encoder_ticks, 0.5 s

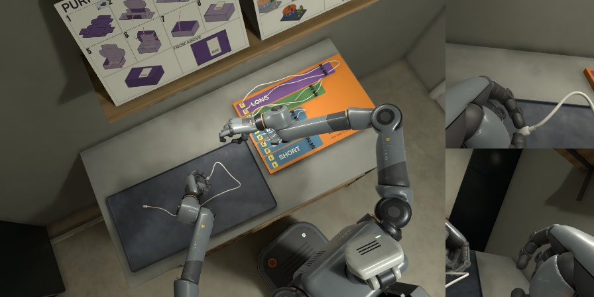R joints 84 64 -98 102 52 10 57, 641 -8 218, 13 60 -79, 62 57 54, 13, tips 17 26 107, 26 67 109, 6 44 75, -13 40 67. L joints 67 79 -84 115 74 -26 79, 595 143 124, -12 -64 -76, -98 -5 20, 0, tips 17 -34 107, 25 -55 109, 6 -45 64, -13 -42 57. Torso joints 649. Base. Camera 286 218 1508, 25 -14 -96, -63 -77 -5
3002,2776,928,3211,2638,2166,2701,13,17,26,107,26,67,109,6,44,75,-13,40,67,2814,2943,1096,3355,2890,1755,2951,0,17,-34,107,25,-55,109,6,-45,64,-13,-42,57,649,0,0,2048

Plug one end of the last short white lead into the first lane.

3016,2710,913,3144,2613,2234,2680,13,17,26,107,26,67,109,6,44,75,-13,40,67,2770,2926,1198,3285,3272,1778,2579,0,18,-44,103,24,-45,103,6,-45,64,-13,-41,58,650,0,0,2048
